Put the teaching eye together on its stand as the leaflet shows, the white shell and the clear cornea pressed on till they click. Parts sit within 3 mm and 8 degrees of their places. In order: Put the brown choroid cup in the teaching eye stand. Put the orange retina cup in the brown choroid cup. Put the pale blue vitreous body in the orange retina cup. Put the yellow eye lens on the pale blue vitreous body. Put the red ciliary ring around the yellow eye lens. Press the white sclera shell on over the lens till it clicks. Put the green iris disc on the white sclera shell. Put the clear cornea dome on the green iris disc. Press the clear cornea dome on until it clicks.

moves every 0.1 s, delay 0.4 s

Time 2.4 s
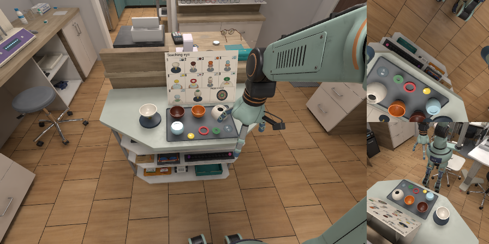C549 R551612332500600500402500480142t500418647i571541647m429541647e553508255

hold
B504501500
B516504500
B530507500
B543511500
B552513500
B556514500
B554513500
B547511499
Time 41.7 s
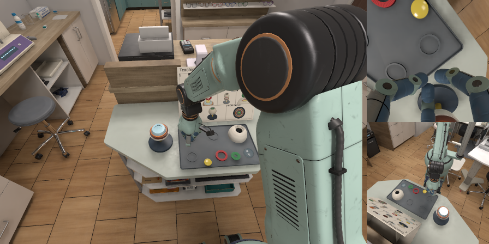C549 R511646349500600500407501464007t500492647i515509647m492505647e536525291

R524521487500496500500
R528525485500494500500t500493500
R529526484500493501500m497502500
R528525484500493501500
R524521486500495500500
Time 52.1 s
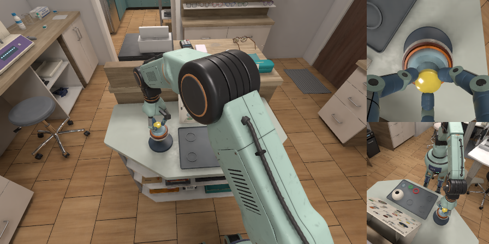C549 R475643367500600500402500479030t500477647i520512647m480512646e519542303

R501509500
R500507500
R500504500
hold
hold
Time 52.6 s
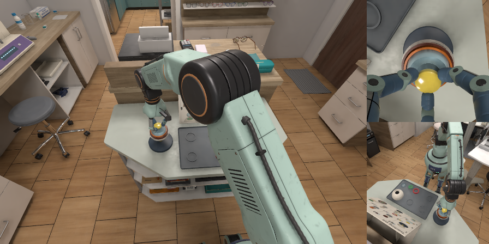C549 R475645368500600500402500479030t500477647i520512647m480512646e519543303

Rt500503499i497498499m503498499
Rt500501500i499499500m501499500
Rt500499500i501501500m499501500
Rt500497500i503502500m497502500
Rt500495500i504503500m496503500
Rt500493500i506503500m494503500
Rm496502500
Ri504502500
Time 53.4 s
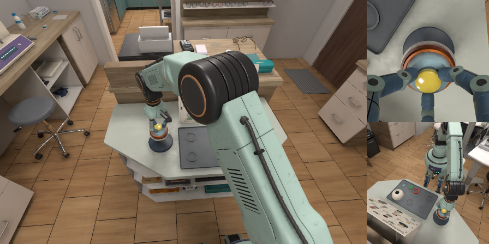C549 R475646368500600500402500479033t500476647i521513647m478513647e518544304

Rt500500499
Ri502501500m501500500
hold
Ri499499500
Ri498499500
R501497500t500493500i504503500m494503500
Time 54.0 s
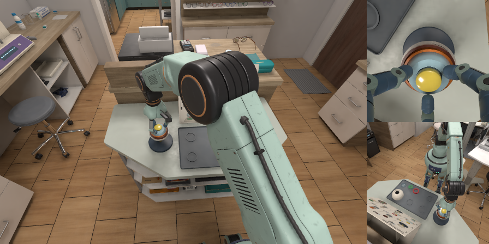C549 R475647368500600500402500479046t500470646i528516647m474515647e518544304

R504483499t500490500i508504500m491505500
R510471497500501500500i507504500
R524474493500503500500
R538485489499507500500
R544499487499512500500
R543509488500515499500
R539513489500517499500
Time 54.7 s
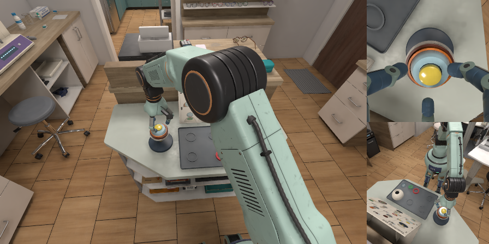C549 R479638367500600501402500480062t500461646i534519647m466520647e523537300

R536512490500518500500
R533511490500518500500
R531510491500517499500
R530511491499517499500
R530510492499518500500
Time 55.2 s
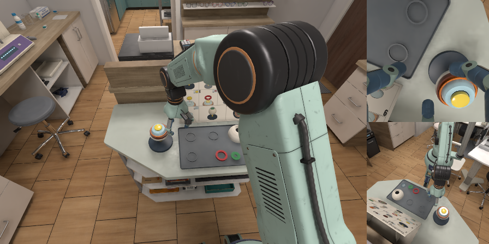C549 R501640360500600500400500506064t500460646i534520647m465520647e533529295

R530510491500518500500
R530510491500518500500
R531510491500517499500
R532511491500517499500
R533512491500518500500
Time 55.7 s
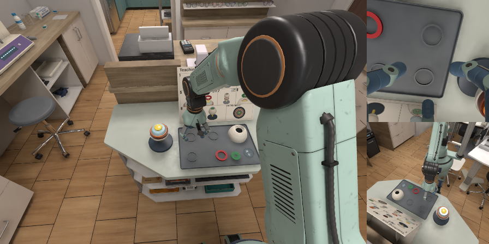C549 R518646355499600500408500539064t500460646i534520647m465520647e540526294

R535513490500518500500
R536519489500517499500
R535526490500516499500
R525530493500511500500
R515529496500505500500
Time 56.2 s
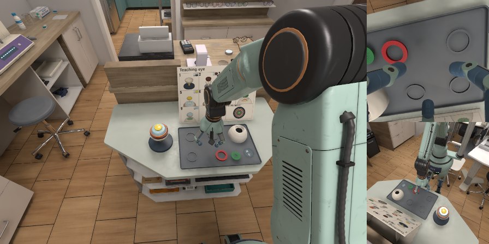C549 R536652351499600500426499567064t500460646i534520647m465520647e547525294

R506518498
hold
hold
hold
R500511501
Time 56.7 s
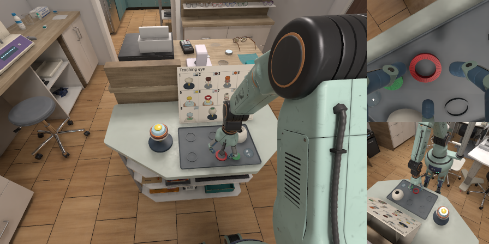C549 R549666347500600500441500581064t500460646i534520647m465520647e551530301

R501520502
R501519502
R501511501
R500505500
hold
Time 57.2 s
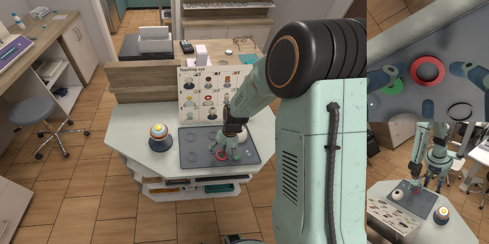C549 R549670347500600500441500581064t500460646i534520647m465520647e551533304

hold
R500501500
Rt500504500i496498500m504497500
hold
Rt500504500i496498500m504498500
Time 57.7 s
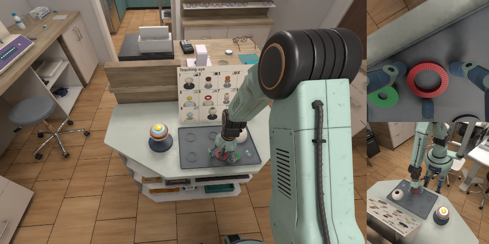C549 R550674347500600500441500581064t500460646i534520646m465520647e551535306

Rt500504500i496498500m504498500
Rt500504500i496498500m504498500
Rt500504500i496498500m504498500
Rt500499500i499499500m501499500
Rt500501500i498499500m502499500
R500500500i498499499m502499499
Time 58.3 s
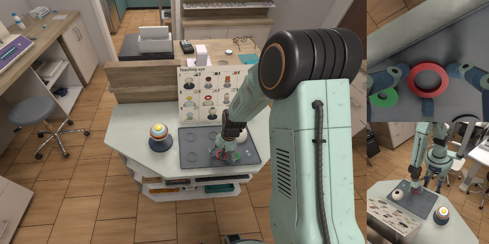C549 R550674347500600500441500581052t500467646i529517647m470517647e551535306

R500497499
R500492500
R500483500
R498475501
R491465502500498500500
R483459505500495500500
R473463508499490500500
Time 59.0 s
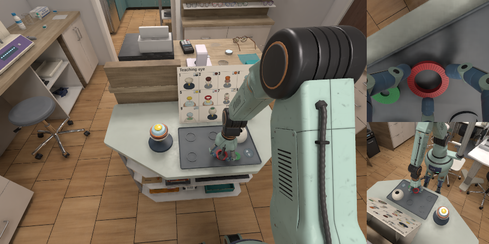C549 R550670347500600500441500581051t500466647i529517646m471517646e551533304

R464472510499484500500
R461481511500481500500
R463487511500482500500
R466490510500482500500
R468492509500481500500m502499500
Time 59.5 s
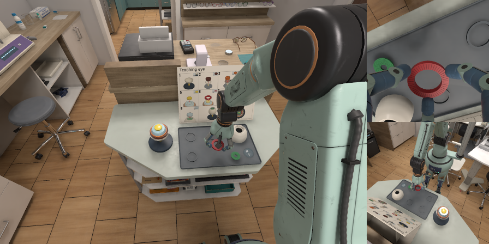C549 R538652350500600500429500571051t500466647i529517646m471517646e547524293

R468492509499481501500
R468491509499482501500
R468491509500481501500
R469492509500481500500
R468491509500481500500
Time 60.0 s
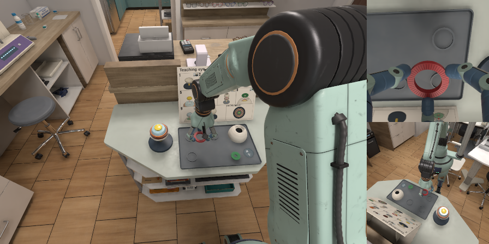C549 R519646356500600500409500542051t500466647i529517646m470517646e540526294

R466490509500482501500
R464490510500482501500
R461490511500482500500
R456490513500483500500
R453493514500486501500
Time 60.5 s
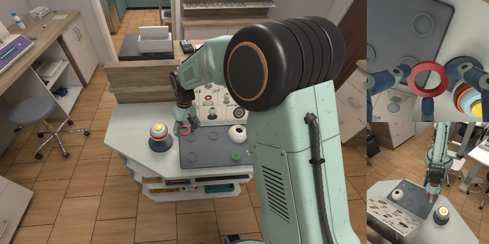C549 R501640360500600500400500507051t500466647i529517646m471517647e532529296

R460505511501492501500
R473515507
R486512504
hold
R500500500500500500500
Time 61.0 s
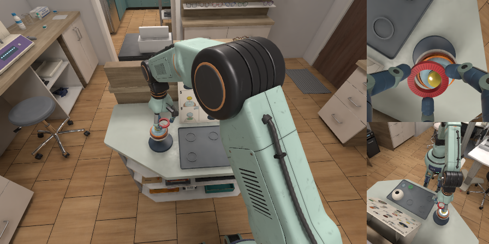C549 R478637367500600500402500480051t500466647i529517646m471517647e521539301

hold
hold
R501506500
R502512499
R502512499
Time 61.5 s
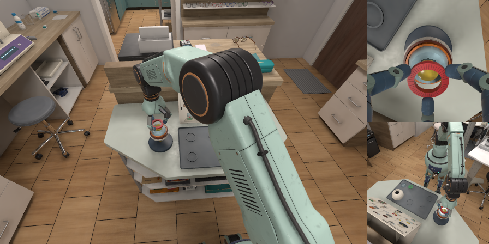C549 R475640368500600500402500480051t500466647i529517646m471517647e519542302

R500508500
R500506500
R500505500
hold
hold
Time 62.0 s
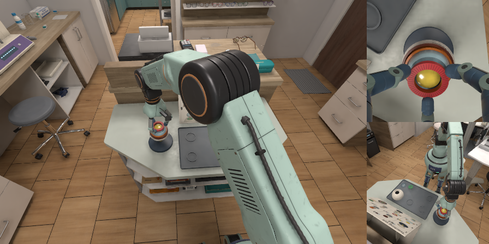C549 R475645368500600500402500480051t500466647i529517646m471517647e518543303

hold
Rt500501500i499500500m501500500
Rt500501500i499500500m501500500
Rt500498500i502501500m498501500
Rt500495500i504502500m496502500
Rt500494500i505503500m495503500
Ri503502500
Ri502501500m498501500
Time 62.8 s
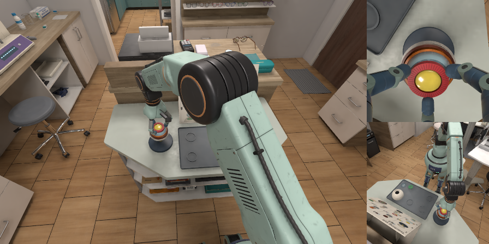C549 R475646368500600500402500480053t500466647i530518646m470517647e518544304

hold
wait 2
R504483500t500488500i510506500m490506500
R511468501t500479500i519510500m482511500
R527471502500499500500
R542483504500498500500
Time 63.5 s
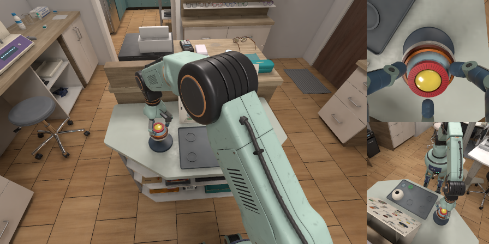C549 R475646368500600500402500480063t500460647i534520646m465520647e518544304

R550497505499495500500
R551508505499493500500i501501500
R551512506500491500500m499500500
R552512505500489499500
R552512505500488499500
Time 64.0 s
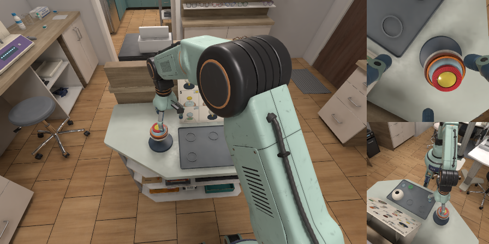C549 R492636369500600500403500476104t500440647i553530646m448531647e528535300

R552512505500488500500
R552513505500488500500
R551513505500488499500
R551513505500488499500
R552512505500487500500
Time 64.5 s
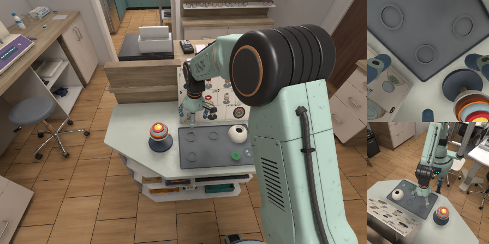C549 R520642372499600500410499456105t500439647i553530647m447530647e540532302

R552512505500488500500
R552512505500490499500
R552513505501491499500
R551512505501492499500
R545511504500495499500
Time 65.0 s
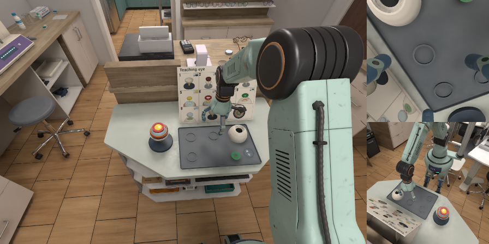C549 R549649375499600500423499437105t500439647i553530647m447530647e552535306

R535508504500498500500
R519505502
hold
R500500499500500499500
R500500500
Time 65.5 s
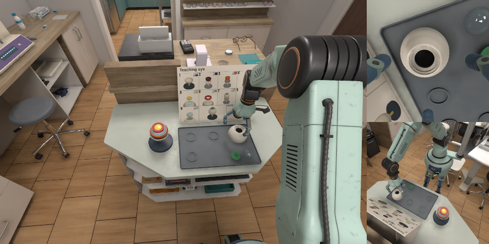C549 R574655378499600500431499428105t500439647i553530647m447530647e563540310

R500502500
R497513500
R495525499
R497532500
R499531500
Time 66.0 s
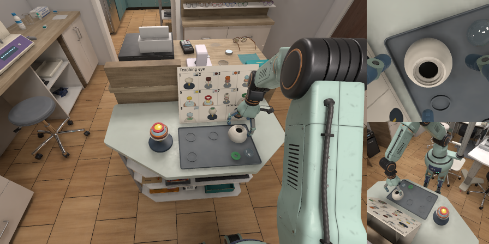C549 R576656378500600500431500428105t500439647i553530647m447530647e564540310

R500524500
R499515500
R499507500
hold
hold
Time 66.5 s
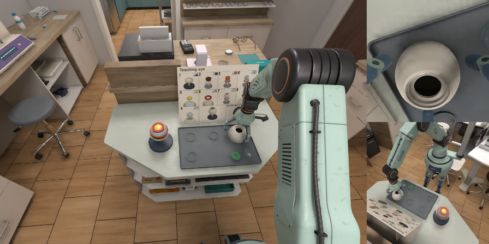C549 R575671377500600500431500428105t500439647i553530647m447530647e564548316

hold
Rt500505500i495497500m504498500
hold
Rm504498500
Rt500502500i495497500m504498500
Rm504498500
Rt500502500i495497500m504498500
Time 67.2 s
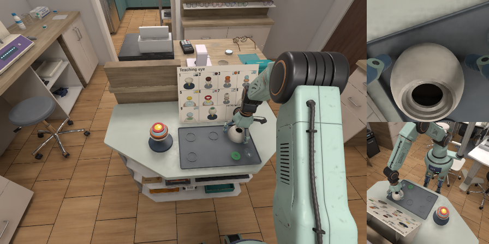C549 R574672378500600500431500428100t500442647i550529647m449530647e564549317

Rt500503500i501500500m504497500
Rt500499500i499500500m500499500
Rt500504500i493496500m505497500
Rt500509500i487492499m511494499
Rt500512499i484491498m515491498
Rm515492498
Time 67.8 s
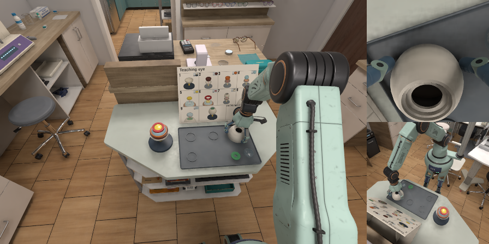C549 R574672378500600500431500428089t500445647i545526647m455526647e564549317

R500497500
R498491500
R492483499
R482477498
R470475497500501500500
R458477496500502500500
R452479495500504500500
R450480495500507500500
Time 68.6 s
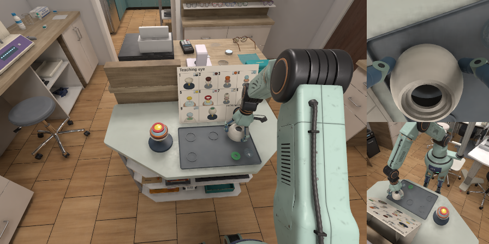C549 R572667377500600500431500428088t500446647i544526647m455526647e561544314

R450482495499510500500
R450482495499511501500
R450482496500512501500
R450482496500513500500
R450482495500513500500
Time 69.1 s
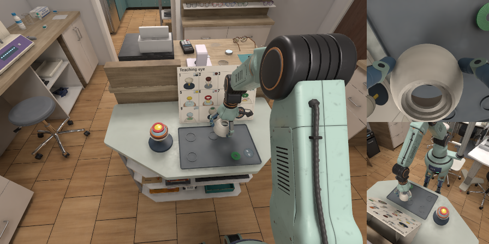C549 R548655375501600500425501434088t500446647i544526647m455526647e549536307

R449482495500513501500
R450482495500513501500
R450481495500512500500
R450482495500511500500
R449482496500511501500
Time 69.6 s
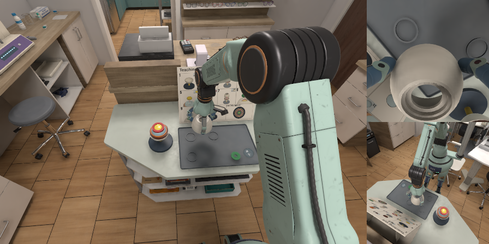C549 R520645372501600500411501454088t500446647i544526647m455526647e538533302

R449484496500509501500
R448488495500506501500
R456500495500504500500
R471516497
R485519499
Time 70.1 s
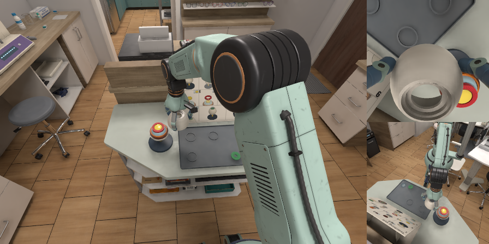C549 R492635369500600500403500475088t500446647i544526647m455526647e527535300

R495510500
R499502500500500501500i486490498
hold
hold
R500509499
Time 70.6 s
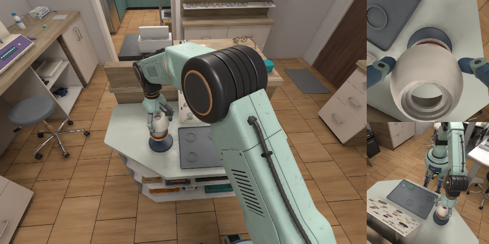C549 R475639367501600500402501480088t500446647i544526647m455526647e519541302

R500518499
R500519499
R500515500
R501511500
R500507500
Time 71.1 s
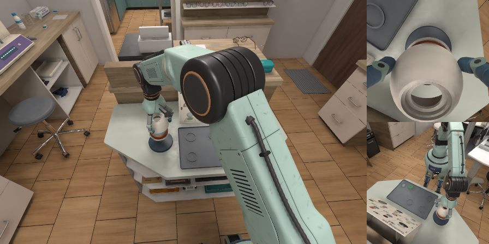C549 R475642367500600500402500480088t500446646i544525647m456526647e519542303

hold
hold
Ri485492498m513491499
hold
hold
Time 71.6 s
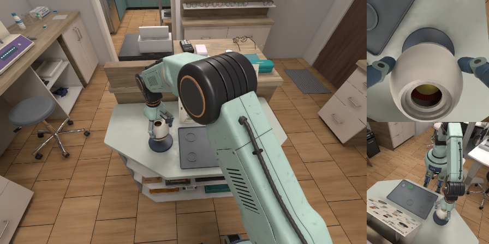C549 R475648367500600500402500480088t500446646i544525647m456526647e518544304

R500502500
R500504500
R500505500
R500505500
R500505500
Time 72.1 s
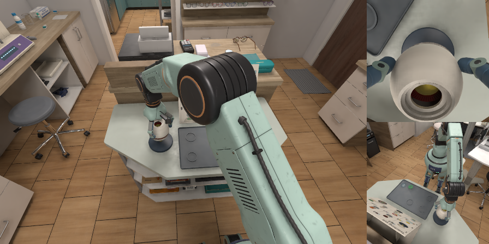C549 R475648367500600500402500480088t500446646i544525647m455526647e518544304

R500506500
hold
R500501500
hold
hold
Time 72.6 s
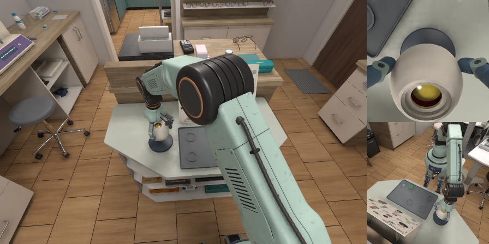C549 R475651367500600500402500480088t500446646i544525647m455526647e517546305

R500502500t500519498i476485495m525486495
R500503500t500531494i463477487m538479487
R500506500t500533493i461477485m540477486
R500510500
R500513500i461477486
R500516500i461478486
R500516500
R500514500
